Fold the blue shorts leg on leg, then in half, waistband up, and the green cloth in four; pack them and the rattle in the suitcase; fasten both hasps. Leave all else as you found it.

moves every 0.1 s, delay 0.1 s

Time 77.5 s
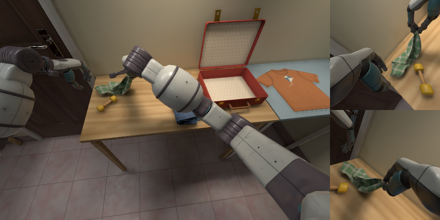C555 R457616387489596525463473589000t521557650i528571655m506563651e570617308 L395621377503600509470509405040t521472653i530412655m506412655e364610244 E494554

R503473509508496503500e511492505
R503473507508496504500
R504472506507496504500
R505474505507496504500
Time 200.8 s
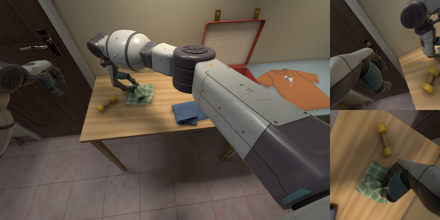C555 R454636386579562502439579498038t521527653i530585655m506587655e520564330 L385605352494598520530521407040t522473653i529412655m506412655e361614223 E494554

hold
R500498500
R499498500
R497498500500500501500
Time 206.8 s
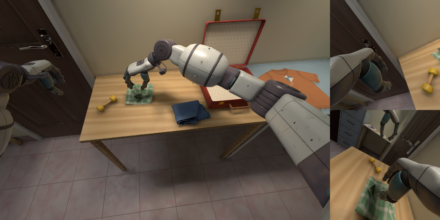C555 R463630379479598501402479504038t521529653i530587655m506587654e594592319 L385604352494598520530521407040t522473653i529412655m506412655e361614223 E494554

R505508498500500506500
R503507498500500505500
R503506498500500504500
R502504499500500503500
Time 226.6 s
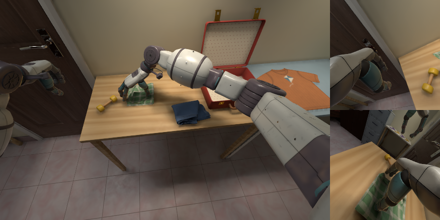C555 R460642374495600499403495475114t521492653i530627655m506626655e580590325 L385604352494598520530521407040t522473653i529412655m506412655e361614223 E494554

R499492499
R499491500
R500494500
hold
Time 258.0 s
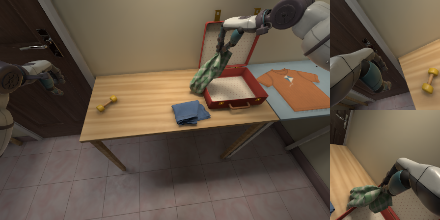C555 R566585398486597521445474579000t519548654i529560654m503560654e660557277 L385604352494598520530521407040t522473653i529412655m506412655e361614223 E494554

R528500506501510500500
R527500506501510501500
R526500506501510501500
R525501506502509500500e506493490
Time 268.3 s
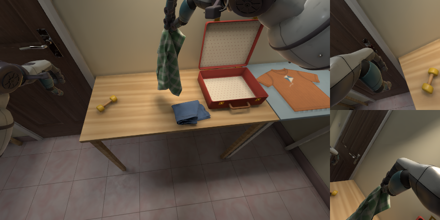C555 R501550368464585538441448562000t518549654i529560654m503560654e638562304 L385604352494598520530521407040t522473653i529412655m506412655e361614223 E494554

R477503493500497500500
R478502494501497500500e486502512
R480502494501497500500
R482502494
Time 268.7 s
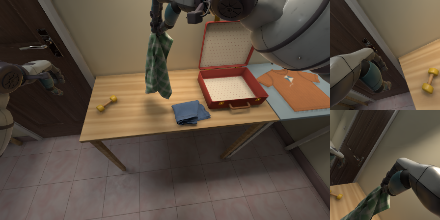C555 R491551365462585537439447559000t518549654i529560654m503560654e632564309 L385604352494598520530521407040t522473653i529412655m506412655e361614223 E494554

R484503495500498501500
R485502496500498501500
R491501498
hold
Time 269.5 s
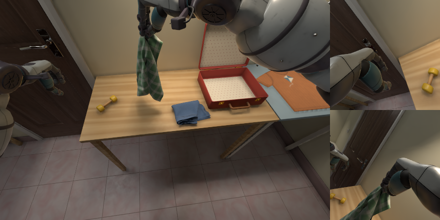C555 R484552363461585536438447557000t518549654i529560654m503560654e627566313 L385604352494598520530521407040t522473653i529412655m506412655e361614223 E494554

hold
hold
hold
hold
hold
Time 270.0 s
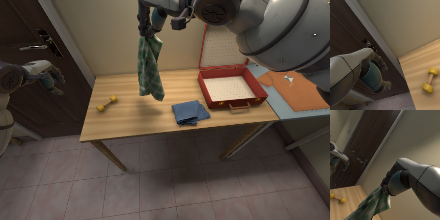C555 R484552363461585536438447557000t518549654i529560654m503560654e627566312 L385604352494598520530521407040t522473653i529412655m506412655e361614223 E494554

hold
hold
hold
hold
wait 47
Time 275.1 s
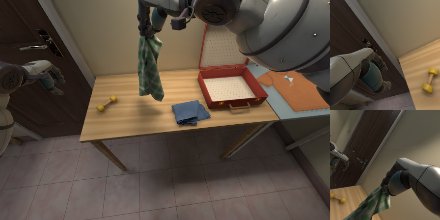C555 R484552363461585536438447557000t518549654i529560654m503561654e627566312 L385604352494598520530521407040t522473653i529412655m506412655e361614223 E494554

hold
hold
hold
hold
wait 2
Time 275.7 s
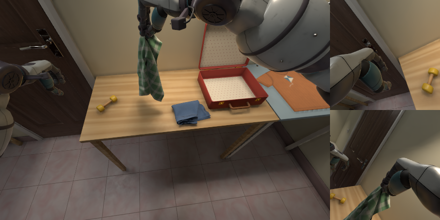C555 R484552363461585536438447557000t518549654i529560654m503561654e627566312 L385604352494598520530521407040t522473653i529412655m506412655e361614223 E494554

hold
hold
hold
hold
hold
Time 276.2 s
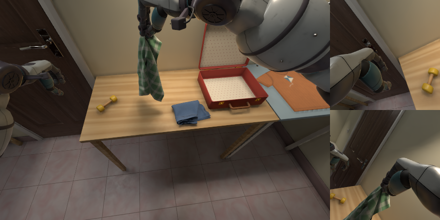C555 R484552363461585536438447557000t518549654i529560654m503561654e627566312 L385604352494598520530521407040t522473653i529412655m506412655e361614223 E494554

hold
hold
hold
hold
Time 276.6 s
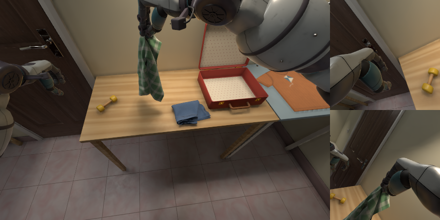C555 R484552363461585536438447557000t518549654i529560654m503561654e627566312 L385604352494598520530521407040t522473653i529412655m506412655e361614223 E494554

hold
hold
hold
hold
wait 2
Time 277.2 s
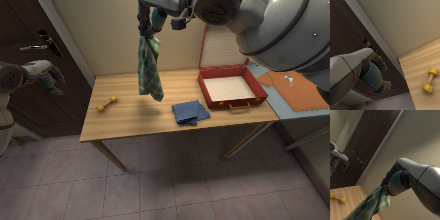C555 R484552363461585536438447557000t518549654i529560654m503561654e627566312 L385604352494598520530521407040t522473653i529412655m506412655e361614223 E494554

hold
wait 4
L503500500500501497500t500501500i500498500m500498500
L505501500500502495500
L507501500500503494500
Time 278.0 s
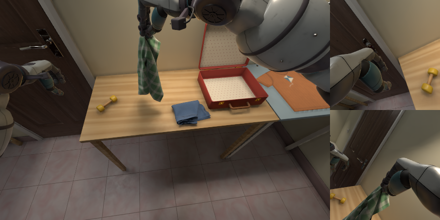C555 R484552363461585536438447557000t518549654i529560654m503561654e627566312 L385604352497598520529520407042t522473653i529411655m506411655e362615222 E494554

L508501500501503493500t500501500
L510502500501503491500
L511502499500503490500
L511502499500504490500
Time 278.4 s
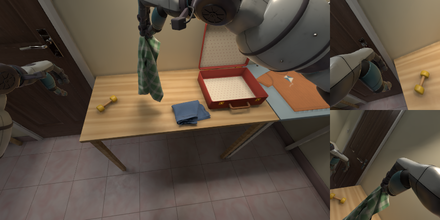C555 R484552363461585536438447557000t518549654i529560654m503561654e627566312 L390605353509597521527518405043t522474653i530410655m506410655e364618222 E494554

L513503500501504490500
L514503500501504489500
L515503500500505488500
L516504500500505487500
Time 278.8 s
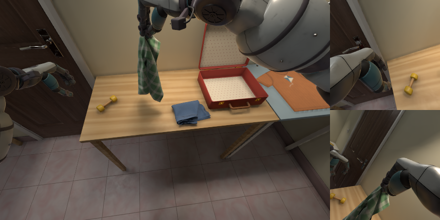C555 R484552363461585536438447557000t518549654i529560654m503561654e627566312 L396606352525595521524515404044t521474653i530410655m506410655e367621221 E494554

L517505500501505486500
L518505500501505486500
L519505500501505486500
L520505500501505486500
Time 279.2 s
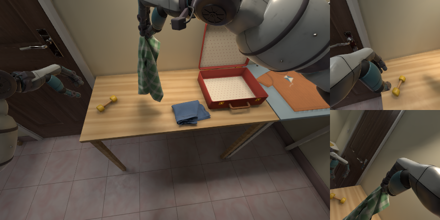C555 R484552363461585536438447557000t518549654i529560654m503561654e627566312 L406608353547586519518512402044t521474653i530410655m506410655e373627220 E494554

L521506500500506486500
L521506500500506486500
L521507501499505485500
L522507501499504485500
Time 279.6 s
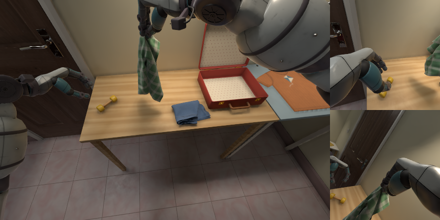C555 R484552363461585536438447557000t518549654i529560654m503561654e627566312 L415610353563576516513510401044t521474653i530410655m506410655e380632220 E494554

L523507501498504486500e522515503
L523507500498504486500
L523507501498504486500
L522507501498504487500
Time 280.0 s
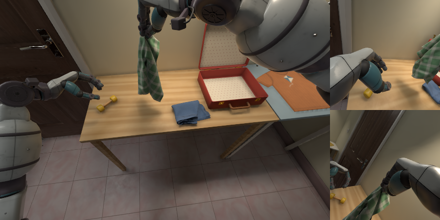C555 R484552363461585536438447557000t518549654i529560654m503561654e627566312 L425612353579561510508505400044t521474653i530410655m506410655e389638221 E494554

L522507501498504488500
L521507501498504488500
L521507501499504489500
L520507501499503490500
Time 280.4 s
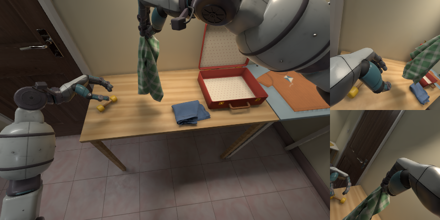C555 R484552363461585536438447557000t518549654i529560654m503561654e627566312 L435614353589545503502502400044t521474653i530410655m506410655e397643223 E494554

L519507500498503490500
L517506500498503491500
L515505501499502492500
L514505501499502493500
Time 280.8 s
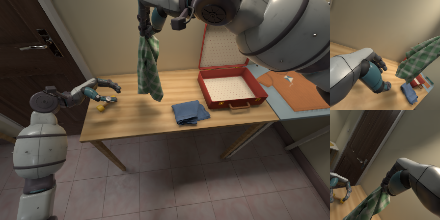C555 R484552363461585536438447557000t518549654i529560654m503561654e627566312 L444617354595532498498501400044t521474653i530410655m506410655e404646224 E494554

L512504500499502494500
L507502500
L502501500500500499500
hold
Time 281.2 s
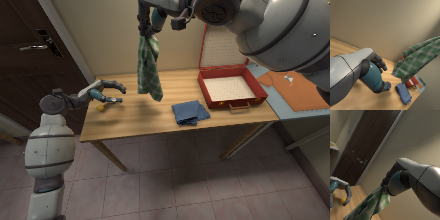C555 R484552363461585536438447557000t518549654i529560654m503561654e627566312 L448618354596526496496500400044t521474653i530410655m506410655e407647224 E494554

hold
hold
hold
hold
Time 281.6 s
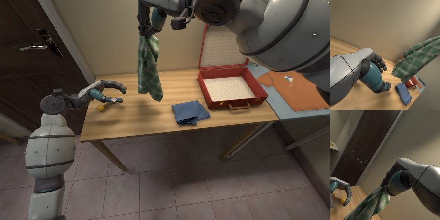C555 R484552363461585536438447557000t518549654i529560654m503561654e627566312 L448618354597526496496500400044t521474653i530410655m506410655e407647224 E494554

hold
hold
hold
hold
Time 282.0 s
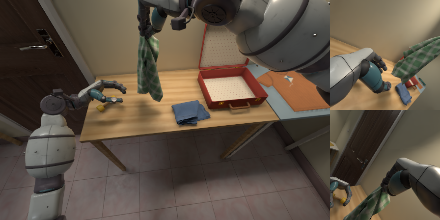C555 R484552363461585536438447557000t518549654i529560654m503561654e627566312 L448618354597526496496500400044t521474653i530410655m506410655e407647224 E494554

hold
hold
hold
hold
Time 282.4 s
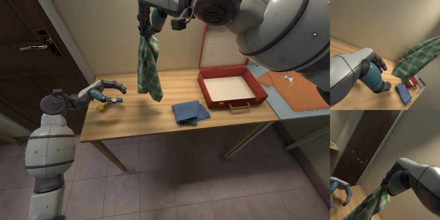C555 R484552363461585536438447557000t518549654i529560654m503561654e627566312 L448618354597526496496500400044t521474653i530410655m506410655e407647224 E494554

hold
hold
hold
hold
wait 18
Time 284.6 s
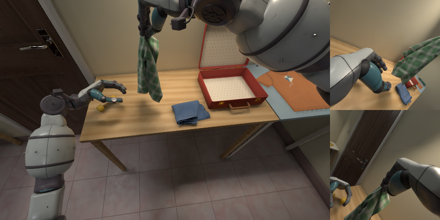C555 R484552363461585536438447557000t518549654i529560654m503561654e627566312 L448618354597526496496500400044t521474653i530410655m506410655e407647224 E494554

hold
hold
hold
hold
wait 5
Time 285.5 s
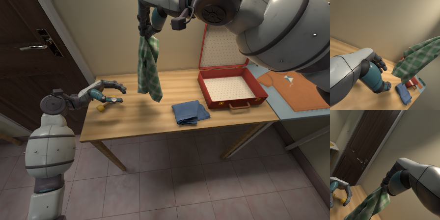C555 R484552363461585536438447557000t518549654i529560654m503561654e627566312 L448618354597526496496500400044t521474653i530410655m506410655e407647224 E494554

hold
hold
hold
hold
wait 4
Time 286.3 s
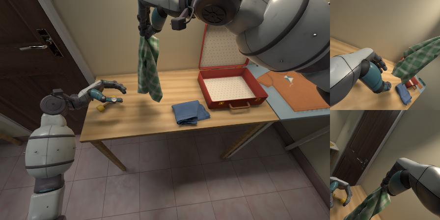C555 R484552363461585536438447557000t518549654i529560654m503561654e627566312 L448618354597526496496500400044t521474653i530410655m506410655e407647224 E494554

hold
hold
hold
hold
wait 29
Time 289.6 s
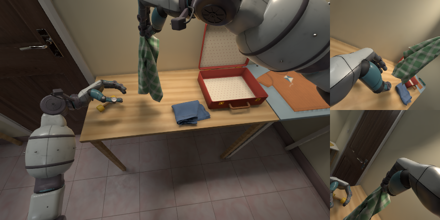C555 R484552363461585536438447557000t518549653i529560654m503560654e627566312 L448618354597526496496500400044t521474653i530410655m506410655e407647224 E494554

hold
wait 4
L500499504500502500500
L500498508500503499500
L499498511500504499500
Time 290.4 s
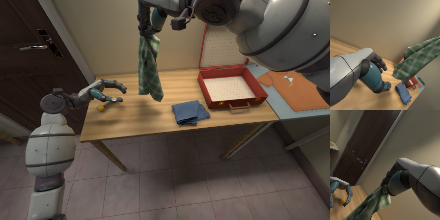C555 R484552363461585536438447557000t518549653i529560654m504557653e627566313 L448617355597525494494500400044t521474653i530410655m506410655e406647227 E494554

L500499511499505499500
L500498511499505499500
L501498511500506499500
L503498511500506499500
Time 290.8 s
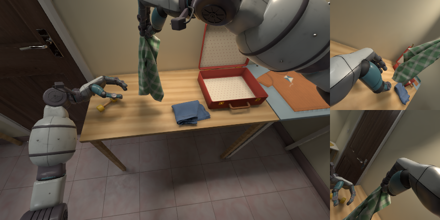C555 R484552363461585536437447557000t518549653i529560654m504557653e627566313 L448616360596523486485500401044t521474653i530410655m506410655e405644235 E494554

L504499511499507499500
L505499510499507499500
L506499509500507499500
L508499507500508499500
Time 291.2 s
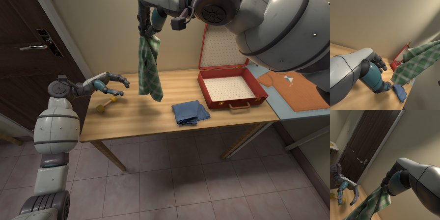C555 R484552363461585536437447557000t518549653i529560654m504557653e627566312 L450616363594521475475500403044t521474653i530410655m506410655e405641244 E494554

L508499506499508499500
L510500505499508499500
L510500505500508498500
L511500504500508498500
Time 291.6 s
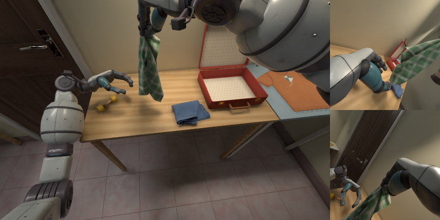C555 R484552363461585536437447557000t518549653i529560654m504557653e627566312 L454615365591519464463500407044t521474653i530410655m506410655e406638252 E494554

L511500503500508499500
L511501502499506499500
L511500500500504499500
L513502496500502500500
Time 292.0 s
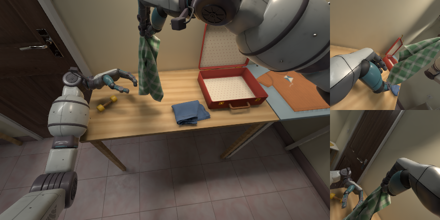C555 R484552363461585536437447557000t518549653i529560654m504557653e627566312 L459616366588517455454500411044t521474653i530410655m506410655e408637257 E494554

L514502494
L514503492
L513503491
L512503492
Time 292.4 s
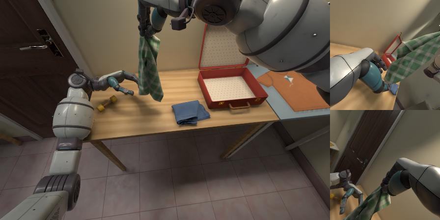C555 R484552363461585536437447557000t518549653i529560654m504557653e627566312 L465617363587517455454500411044t521474653i530410655m506410655e411639255 E494554

L510503493
L506501496
hold
hold
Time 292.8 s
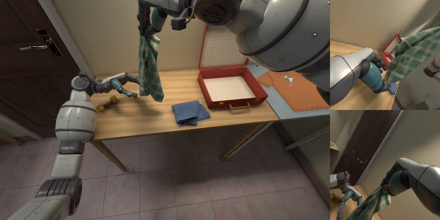C555 R484552363461585536438447557000t518549653i529560654m504557653e627566312 L468617361587517455454500411044t521474653i530410655m506410655e412640253 E494554

hold
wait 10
Lt500499500i500502500m500502500
L501500499t500495500i500505500m500505500
L501500498t500494500i500506500m500506500
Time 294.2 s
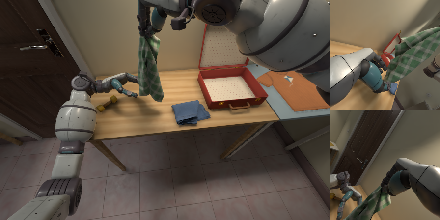C555 R484552363461585536438447557000t518549653i529560654m504557653e627566312 L468617361587517455454500411040t522473653i529412655m506412655e412640253 E494554

L501500498t500495500i500506500m500506500
L500500498t500496500i500506500m500506500
L500499498t500496500i500506500m500506500
L501499498t500496500i500506500m500506500
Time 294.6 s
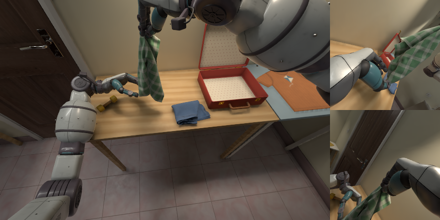C555 R484552363461585536438447557000t518549653i529560654m504557653e627566312 L468617360587517455454500411026t522467653i529420655m506420655e412641252 E494554

Lt500495500i500506500m500506500
Lt500495500i500507500m500506500
Lt499495500i500507500m500506500
Lt499495500i500507500m500506500
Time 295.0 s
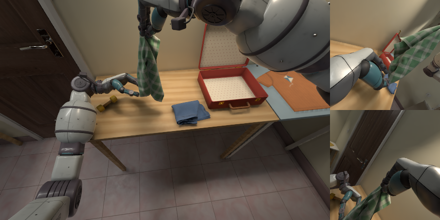C555 R484552363461585536438447557000t518549653i529560654m504557653e627566312 L468617360587517455454500411012t522461653i529428655m506428655e412641252 E494554

Lt500495499i500507499m500507499
Lt500495500i500507499m500507499
Lt500495500i500506499m500506499
Lt500496500i500505500m500505500
